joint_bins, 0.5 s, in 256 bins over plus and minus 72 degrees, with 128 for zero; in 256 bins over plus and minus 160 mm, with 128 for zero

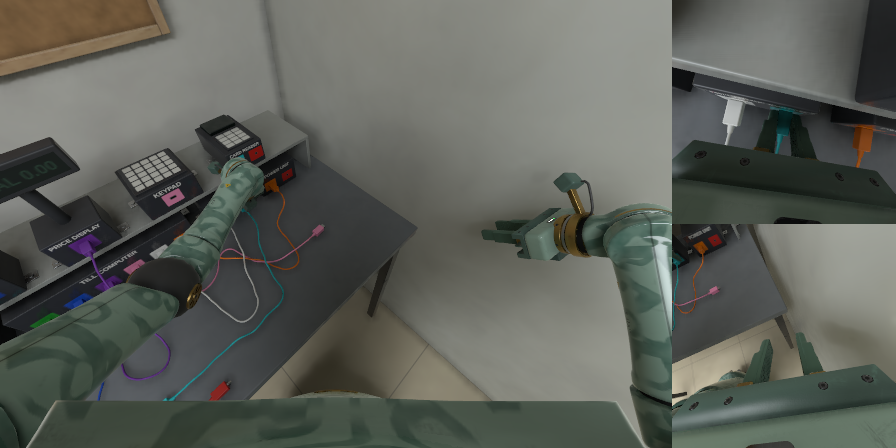R joints -1 32 17 123 85 -98 7, 429 -332 194, 58 36 -73, 53 -85 1, 34. L joints 45 4 -17 48 12 -83 84, 631 285 43, 36 36 -86, 71 -70 1, 18. Torso joints 400. Base. Head 0 53. Camera 118 -2 629, 60 0 -80, 0 -100 0

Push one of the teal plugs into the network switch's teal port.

128 128 128 128 128 128 128 78 126 127 128 132 128 125 129 1 128 128 128 128 128 128
